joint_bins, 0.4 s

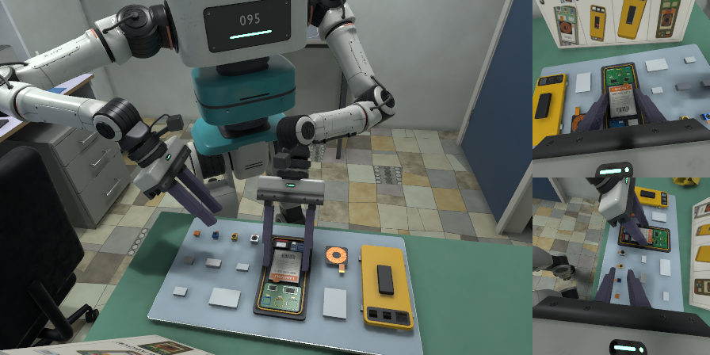R joints 51 75 -62 128 -98 55 -10, 408 -194 90, 28 47 -83, 86 -51 0, 28. L joints 48 9 -65 93 -156 74 39, 543 -84 37, 54 -32 -77, -51 -86 0, 65. Torso joints 371. Base. Camera 931 -235 585, -74 24 -62, 34 94 -6

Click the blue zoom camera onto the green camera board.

127 128 128 128 127 127 128 56 130 129 130 131 130 131 128 143 128 128 128 128
